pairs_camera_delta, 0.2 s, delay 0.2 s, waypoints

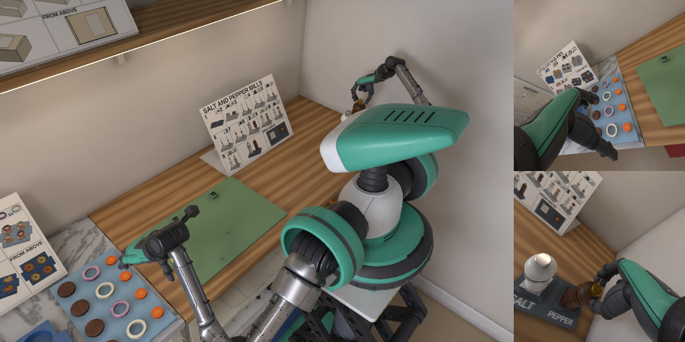R 463 -317 1669, 1 76 65, -77 -41 49, 33, tips 14 23 124, 24 71 125, 6 71 125, -10 40 66, -21 39 59. L -263 242 941, 0 76 66, 88 31 -36, 96, tips 15 12 123, 21 -106 124, 4 -106 125, -13 -107 122, -28 -104 102. Base. Camera 1037, 0 -76 -65

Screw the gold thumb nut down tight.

R: position x=-4 y=+3 z=+1 rotation rx=-0.2 ry=-5.3 rz=-4.2 grip=-1 thumb thumb_x=+0 thumb_y=+1 thumb_z=+0 index index_x=+0 index_y=-1 index_z=-1 middle middle_x=+0 middle_y=-1 middle_z=+0 ring ring_x=+0 ring_y=+0 ring_z=+0 little little_x=+0 little_y=+0 little_z=-1 | L: position x=-1 y=+0 z=+0 rotation rx=-0.2 ry=+0.4 rz=-0.1 | base forward=+0 left=+0 turn_left=+0.0
